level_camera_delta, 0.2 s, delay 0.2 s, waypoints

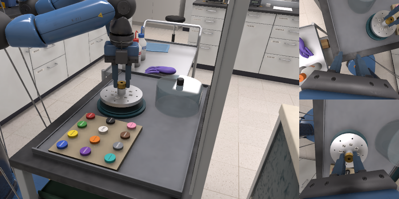R -66 325 664, 0 100 0, 100 0 9, 26. L -102 259 899, 26 94 -23, -66 0 -75, 40. Base. Camera 417, 3 50 87, 100 -6 0

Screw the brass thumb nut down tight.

R501500498500607500491 L501501499501501500500 B500500500
